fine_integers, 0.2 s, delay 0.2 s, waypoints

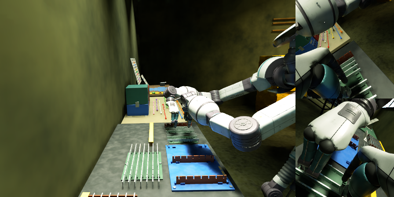R 730 -229 90, 1 8 -100, 0 100 8, 1, tips 22 43 153, 24 74 155, 9 54 93. L 630 -229 91, 0 -6 -100, 1 100 -6, 1, tips 21 -43 153, 24 -73 155, 9 -54 93. Base. Camera 869 1078 558, 3 -98 -20, -100 -3 -4
72971,-22911,8970,-45,31280,1329,91,2164,4285,15270,2414,7395,15462,863,5436,9295,63037,-22856,9051,221,31378,-968,80,2105,-4265,15323,2408,-7335,15466,866,-5436,9313,0,0,0

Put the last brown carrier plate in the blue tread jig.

73361,-37426,8944,8,31300,1373,72,2184,4294,15272,2344,7432,15498,863,5470,9330,63282,-37348,9101,216,31309,-954,0,2094,-4279,15321,2377,-7241,15460,866,-5355,9242,-6,56,6
